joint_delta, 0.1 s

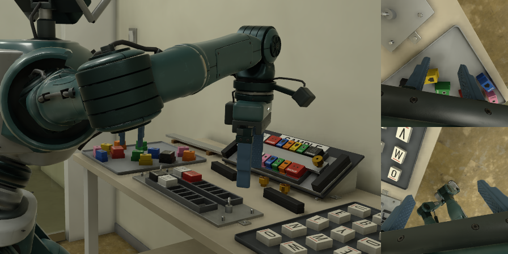R joints 127 75 -112 116 -75 99 72, 370 -345 212, 0 0 -100, -52 -86 0, 110. L joints 66 103 -72 137 -90 84 -85, 259 381 94, -1 1 -100, -86 50 2, 50. Torso joints 320. Base. Camera 79 -1062 435, 24 95 -19, 97 -24 3

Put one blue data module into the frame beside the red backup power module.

R500499500500500500500500 L514621454476521461216500 B500500500
